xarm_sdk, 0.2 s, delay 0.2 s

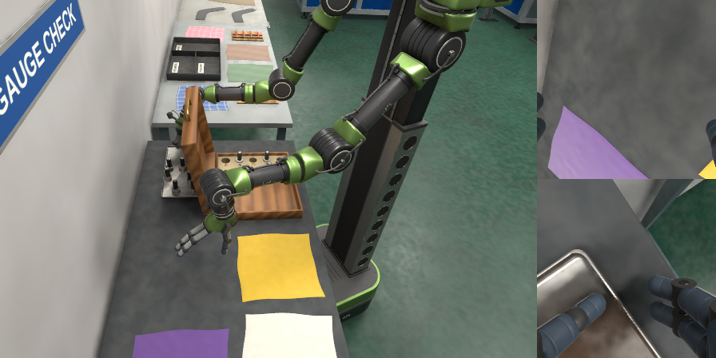R 598 -448 25, 11 -26 -96, -76 -65 9, 34, tips 0 -26 145, 12 25 146, -12 25 146. L 727 220 135, 48 0 -88, -88 0 -48, 126, tips 0 75 145, 12 -74 147, -12 -74 147. Base. Camera 919 875 1015, -38 -65 -66, -89 45 7
right.set_servo_cartesian([598.0, -447.6, 25.5, 174.7, -15.2, -48.1])
right.set_gripper_position(226)
right.move_thumb(0.0, -25.6, 145.1)
right.move_index(11.5, 24.7, 146.5)
right.move_middle(-11.5, 25.3, 146.4)
left.set_servo_cartesian([727.1, 220.2, 135.3, -151.5, 0.0, -90.0])
left.set_gripper_position(850)
left.move_thumb(0.0, 75.2, 145.4)
left.move_index(11.5, -74.1, 146.5)
left.move_middle(-11.5, -74.1, 146.5)
base.move(0.0, 0.0, 0.0)

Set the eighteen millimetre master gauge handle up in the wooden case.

right.set_servo_cartesian([597.7, -447.4, 20.1, 174.7, -15.2, -48.1])
right.move_thumb(0.0, -25.4, 145.0)
right.move_middle(-11.5, 25.2, 146.4)
left.set_servo_cartesian([727.3, 220.3, 135.1, -151.4, 0.0, -90.0])
base.move(0.2, 0.1, 0.0)
